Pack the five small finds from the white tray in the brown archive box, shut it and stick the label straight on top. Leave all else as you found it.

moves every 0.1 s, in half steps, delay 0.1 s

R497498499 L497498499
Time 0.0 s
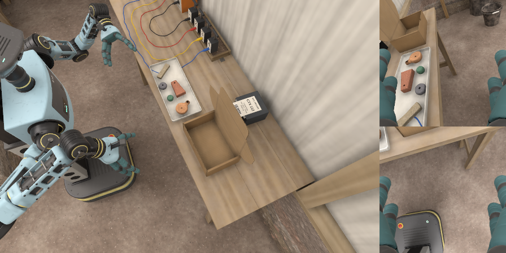C566 R449719321551585515518507402112t519434631i519566631m481566631r481434631e365690264 L426728436543532416412535468112t519566631i519434631m481434631r481566631e354769479

R497496499 L497496499
R497486499e500486500 L497486499e500486500
R498470501e500470500 L498472501e500472500
R498454501e500456500 L498454501e500456500
R498440501e502448499 L498440501e504446503
R497434499e502444499 L497434499e506440504
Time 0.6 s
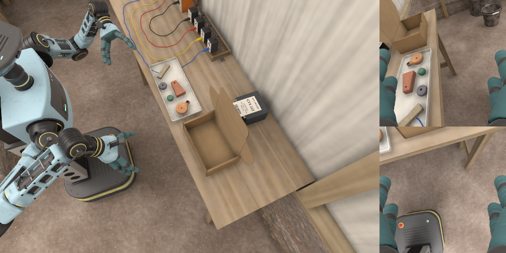C566 R449716321551585515518507402112t519434631i519566631m481566631r481434631e365687264 L426724436543532416412534468112t519566631i519434631m481434631r481566631e354765479

R497436499e502444499 L497436499e504440503
R498440501e500444500 L497440499e500442500
R496440502e500444500 L497440499e500442500
R496440502e500442500 L498442501e500444500
R497442499e500444500 L498442501e500444500
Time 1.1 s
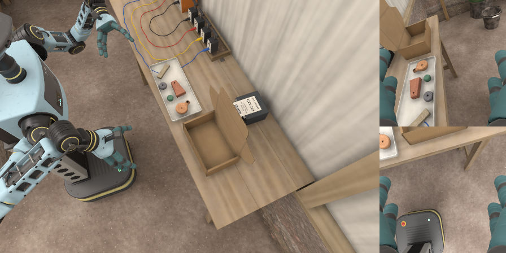C566 R449703321551585515518507402112t519434631i519566631m481566631r481434631e366675264 L426711436543532416412535468112t519566631i519434631m481434631r481566631e355753479

R497444499e500444500 L496444502e499444498
R497444499e500444500 L496444500e497444499
R498442501e500444500 L497442499e500444500
R498444501e500444500 L497444499e500444500
R498446501e498444501 L498446501e499446498
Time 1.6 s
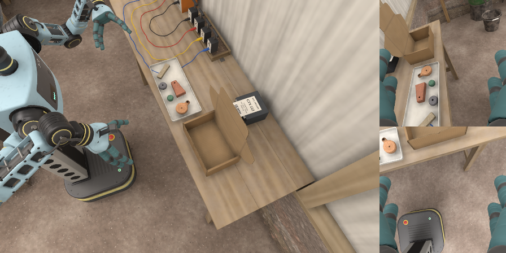C566 R449691321551585515518507402112t519434631i519566631m481566631r481434631e366664264 L426700436543532416412535468112t519566631i519434631m481434631r481566631e355742479

R497454499e496446500 L498454501e494450496
R496464500e496456500 L497466499e491460496
Re496472500 L497480499e493476495
hold
hold
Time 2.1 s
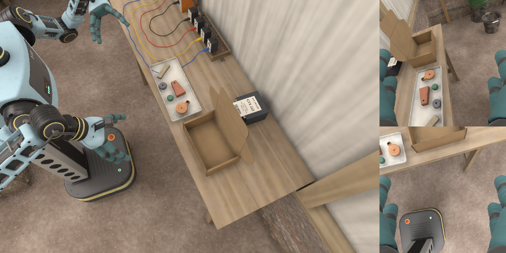C566 R449683321551585515518507402112t519434631i519566631m481566631r481434631e365654264 L426692436543532416412534468112t519566631i519434631m481434631r481566631e354733479

hold
hold
B501497500
B503490501
B505481503
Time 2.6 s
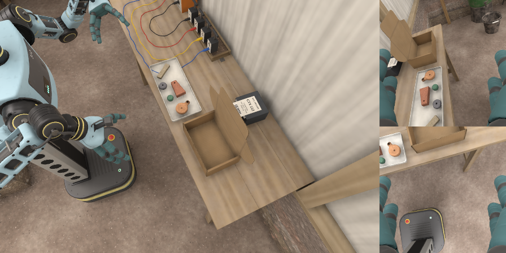C566 R450682320551585515518507402112t519434631i519566631m481566631r481434631e366654262 L426691435543532416412535468112t519566631i519434631m481434631r481566631e355732477

B507472504
B510464505
R503502492 L501498493 B512456506
B514450507
B516444508
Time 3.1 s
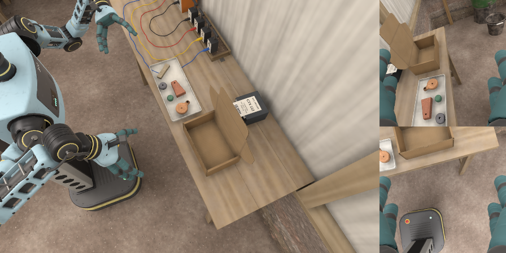C566 R462683306550585516520507402112t519434631i519566631m481566631r481434631e377654250 L436691421545532416412535466112t519566631i519434631m481434631r481566631e362732464

B517440508
B517437508
B518436509
B518435509
B518436509
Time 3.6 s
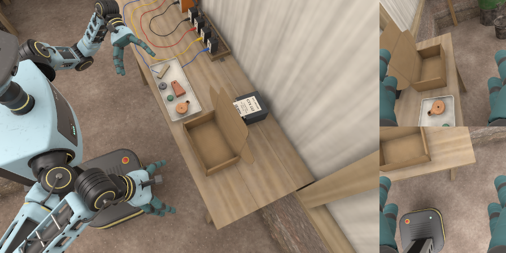C566 R485683281550585518523507403112t519434631i519566631m481566631r481434631e401654223 L455691395547532418414535464112t519566631i519434631m481434631r481566631e379732437

B517438509
B516442508
B515446507
B514452507
B512458506
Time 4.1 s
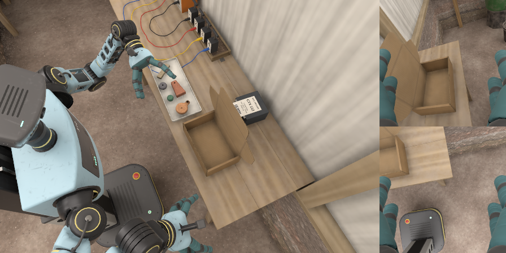C566 R507683258549585520526507404112t519434631i519566631m481566631r481434631e425654197 L474691371550532420415535461112t519566631i519434631m481434631r481566631e397732410

B509466505
B507474503
B505483502
B502491501
hold
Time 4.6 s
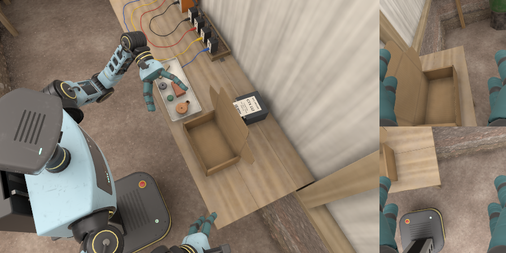C566 R518683248549585520527507404112t519434631i519566631m481566631r481434631e439654184 L483691360551532420415535460112t519566631i519434631m481434631r481566631e407732397

hold
hold
hold
hold
hold
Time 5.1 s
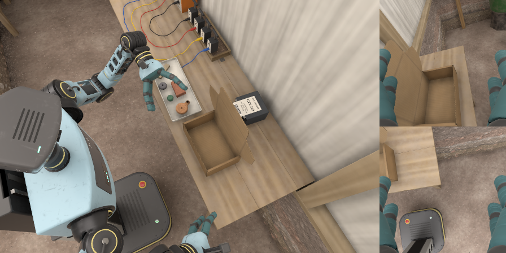C566 R517683248549585520527507404112t519434631i519566631m481566631r481434631e439654183 L483691361551532420415535460112t519566631i519434631m481434631r481566631e407732396

hold
hold
hold
L497498499496498502500
L498492496489496505500
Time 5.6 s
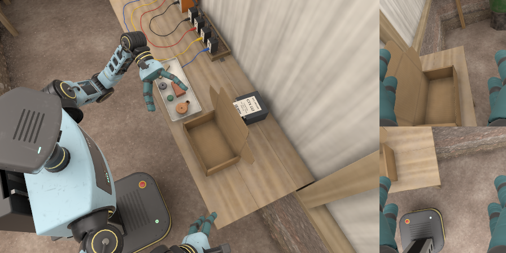C566 R517683248549585520527507404112t519434631i519566631m481566631r481434631e439654183 L483691361551532420415534460112t519566631i519434631m481434631r481566631e407732396

L499484494477494512500e493502499
L499476494465492520500e489502501
L499466494451490527500e483502502
L500458496437488536500e479504499
L500448500424486545500e474506497
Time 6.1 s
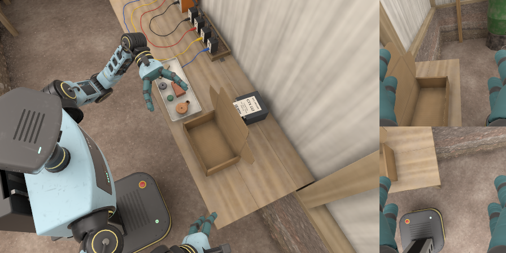C566 R517683248549585520527507404112t519434631i519566631m481566631r481434631e439654183 L483687360552521417415515450112t519566631i519434631m481434631r481566631e406733396

L500440504411488554500e471506496
L500432513395492564500e468508494
L502426526381496571500e463508494
L503424541369502579500e461508493
L505424560359510584500e458506492
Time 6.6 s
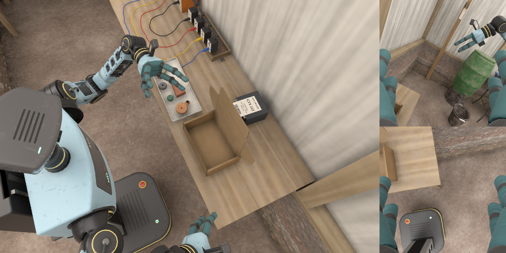C566 R517683248549585520527507404112t519434631i519566631m481566631r481434631e439654183 L484673362556487418427446458112t519566631i519434631m481434631r481566631e400734396

L508428579347520588500e456506493
L513438597336530589500e453504492
L515454615326538585500e451504491
L520472633316544583500e451502491
L521496648308550576500
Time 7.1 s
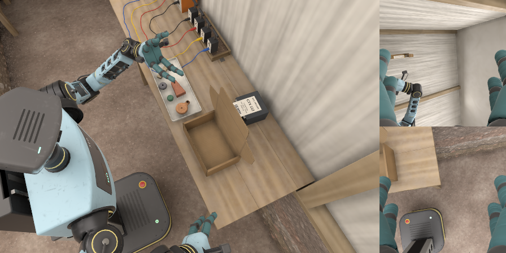C566 R517683248549585520527507404112t519434631i519566631m481566631r481434631e439654183 L487659380566447447477419553112t519566631i519434631m481434631r481566631e391734395

L521520657301554566500
L518548661294554554500
L514572658291550542500
L507596648292544530500e455494491
L498616635292534519500e456492493
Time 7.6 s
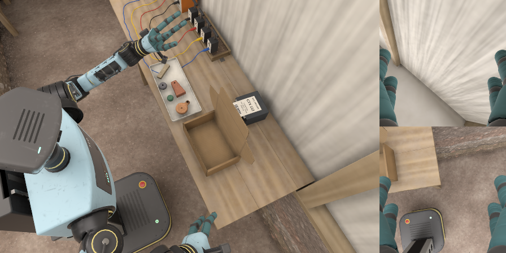C566 R517683248549585520527507404112t519434631i519566631m481566631r481434631e439654183 L491666413582443504524541588112t519566631i519434631m481434631r481566631e381733395

L489632617295524511500e457488495
L481644597302512503500e458484496
L473652576312500500500e462482499
L467654555323488499500e464482500
L459650534338478498500e468482503
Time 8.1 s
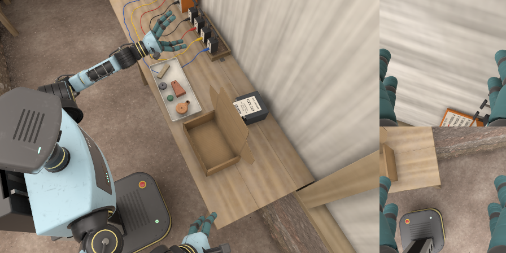C566 R517683248549585520527507404112t519434631i519566631m481566631r481434631e439654183 L488697436588493547527589463112t519566631i519434631m481434631r481566631e371729394

L453642514352472498500e472482503
L451630500369466501500e475482504
L451614491386464504500e479484504
L453598486403464504500e482484504
L456580484420466505500e485486505
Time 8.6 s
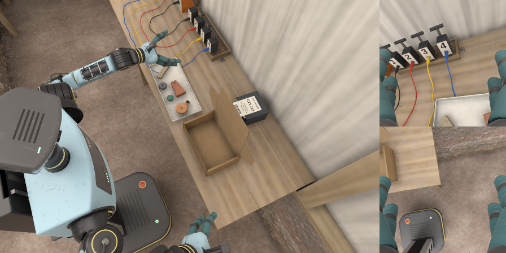C566 R517683248549585520527507404112t519434631i519566631m481566631r481434631e439654183 L480722437578535551540533415112t519566631i519434631m481434631r481566631e366727394

L462564483437470504500e488488504
L470548484453476505500e493490504
L479532488469484504500e495494503
L487518493
hold
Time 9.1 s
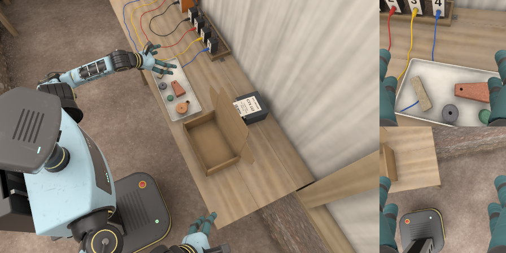C566 R517683248549585520527507404112t519434631i519566631m481566631r481434631e439654183 L473734434569556546555501417112t519566631i519434631m481434631r481566631e364725394

hold
hold
hold
R506506508501492497500
R516512519501484497500
R529520535502472495500
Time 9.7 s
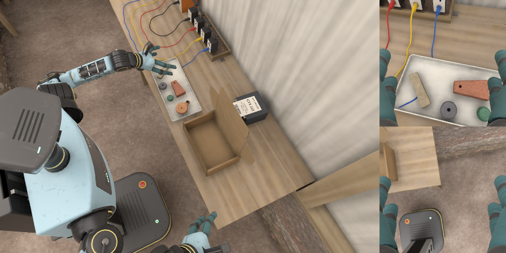C566 R518683249549585521529507405112t519434631i519566631m481566631r481434631e439654183 L473735434568557546556500417112t519566631i519434631m481434631r481566631e363725394

R538526546502462495500
R545530554501456493500
R547532557502454490500
R547534559502452490500
R547534559504452489500
